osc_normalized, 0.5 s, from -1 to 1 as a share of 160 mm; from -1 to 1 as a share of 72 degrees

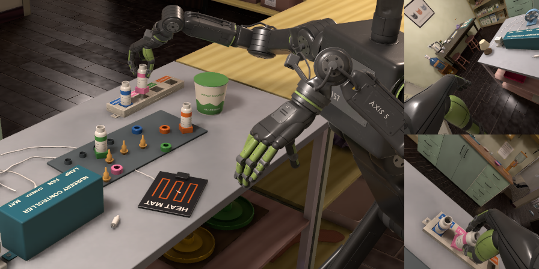R 374 -681 972, 0 1 -100, 55 -84 0, 25, tips 15 24 124, 24 63 125, 6 65 125, -10 41 57, -21 41 52. L 483 267 1186, 0 0 -100, -100 0 0, 96, tips 15 12 123, 21 -106 124, 4 -106 125, -13 -107 122, -28 -104 102. Base. Camera 1068 1164 1840, -39 -78 -48, -90 43 4

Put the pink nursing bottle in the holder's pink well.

[0.006, -0.059, -0.070, -0.001, -0.005, -0.098, 0.79, 0.000, 0.013, -0.001, -0.006, -0.013, 0.000, 0.000, 0.000, 0.000, -0.006, 0.004, -0.004, 0.000, 0.000, 0.000, 0.000, 0.000, 0.000, 0.000, 0.000, 0.000, -1.00, 0.000, 0.000, 0.000, 0.000, 0.000, 0.000, 0.000, 0.000, 0.000, 0.000, 0.000, 0.000, 0.000, 0.000, 0.000, 0.000, 0.000, 0.000]
